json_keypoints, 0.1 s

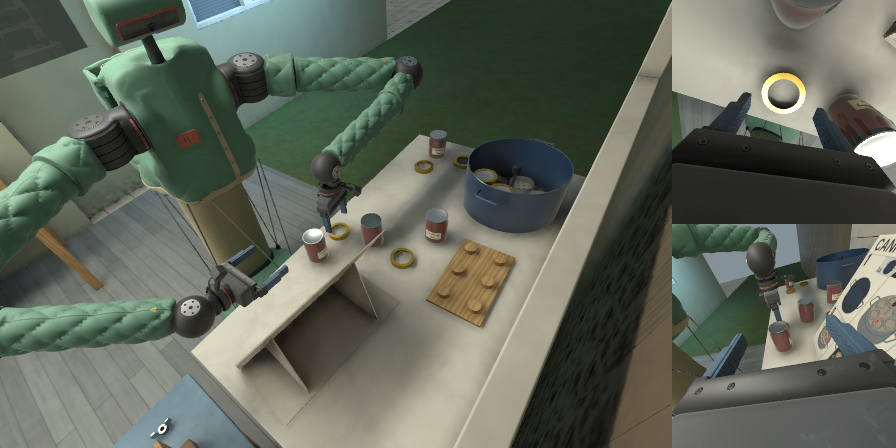R 602 -102 991, -17 97 -14, 98 17 0, 110. L 501 194 846, 0 1 -100, 30 -95 -1, 87. Base. Camera 1180 -262 1621, -60 40 -70, 66 74 -14
{"right": {"points": [623.0, -219.5, 1008.1, 538.2, -113.8, 991.8, 666.2, -91.1, 991.2]}, "left": {"points": [501.1, 193.7, 966.5, 517.1, 143.3, 846.1, 484.8, 245.5, 846.8]}, "base": [0.0, 0.0, 0.000]}

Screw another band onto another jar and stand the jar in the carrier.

{"right": {"points": [623.0, -219.5, 1008.4, 538.1, -113.9, 991.9, 666.1, -91.1, 991.3]}, "left": {"points": [500.1, 194.4, 958.7, 516.7, 143.2, 838.8, 483.1, 245.0, 838.6]}, "base": [0.1, 0.0, 0.000]}
